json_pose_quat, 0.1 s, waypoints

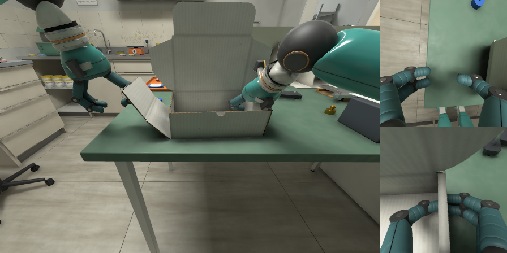R 600 -171 17, 66 4 -75, 6 -100 0, 4, tips 0 -10 128, 12 12 129, -12 12 129. L 535 201 54, 22 -15 -96, 4 -99 17, 44, tips 0 31 130, 12 -30 130, -12 -30 130. Base. Head 0 32. Camera 196 0 201, 85 0 -52, 0 -100 0
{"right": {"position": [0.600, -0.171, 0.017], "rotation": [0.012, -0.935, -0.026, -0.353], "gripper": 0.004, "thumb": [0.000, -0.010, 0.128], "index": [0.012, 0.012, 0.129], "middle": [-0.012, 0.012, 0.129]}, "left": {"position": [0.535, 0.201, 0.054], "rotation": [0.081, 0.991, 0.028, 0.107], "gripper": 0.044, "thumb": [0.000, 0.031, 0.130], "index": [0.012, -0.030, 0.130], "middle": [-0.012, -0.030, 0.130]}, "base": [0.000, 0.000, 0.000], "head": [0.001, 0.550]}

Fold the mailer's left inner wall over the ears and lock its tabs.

{"right": {"position": [0.599, -0.172, 0.000], "rotation": [0.009, -0.935, -0.023, -0.353], "gripper": 0.001, "thumb": [0.000, -0.001, 0.123], "index": [0.012, 0.003, 0.126], "middle": [-0.012, 0.003, 0.126]}, "left": {"position": [0.542, 0.140, 0.071], "rotation": [0.155, 0.978, 0.042, 0.137], "index": [0.012, -0.030, 0.131]}, "head": [-0.002, 0.547]}
